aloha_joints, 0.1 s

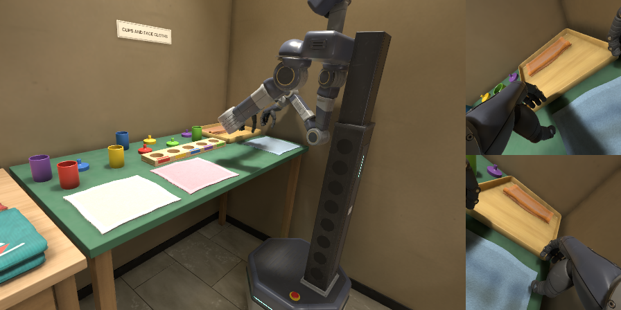R joints 23 8 -8 119 12 -91 -10, 437 -254 87, 0 4 -100, 100 0 0, 52, tips 15 14 125, 21 80 126, 4 80 125, -13 81 122, -28 83 110. L joints 8 49 -78 101 14 -96 77, 437 -52 88, 0 -6 -100, -100 0 0, 52, tips 15 -13 125, 21 -80 125, 4 -80 125, -12 -80 121, -28 -83 109. Torso joints 576. Base. Camera -379 1089 417, 59 -74 -33, -77 -64 7
[0.133, 0.860, -1.356, 1.761, 0.241, -1.681, 1.335, 0.54, 0.015, -0.013, 0.125, 0.021, -0.080, 0.125, 0.004, -0.080, 0.125, -0.012, -0.080, 0.121, -0.028, -0.083, 0.109, 0.399, 0.140, -0.137, 2.079, 0.203, -1.585, -0.172, 0.54, 0.015, 0.014, 0.125, 0.021, 0.080, 0.126, 0.004, 0.080, 0.125, -0.013, 0.081, 0.122, -0.028, 0.083, 0.110, 0.576, 0.000, 0.000, 0.000]

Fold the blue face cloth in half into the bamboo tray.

[0.116, 0.816, -1.410, 1.843, 0.187, -1.753, 1.404, 0.54, 0.015, -0.013, 0.125, 0.021, -0.080, 0.125, 0.004, -0.081, 0.125, -0.012, -0.081, 0.121, -0.027, -0.083, 0.109, 0.439, 0.018, -0.106, 2.187, 0.232, -1.585, -0.243, 0.54, 0.015, 0.013, 0.125, 0.021, 0.080, 0.126, 0.004, 0.080, 0.125, -0.012, 0.081, 0.122, -0.028, 0.083, 0.110, 0.576, 0.000, 0.000, 0.000]
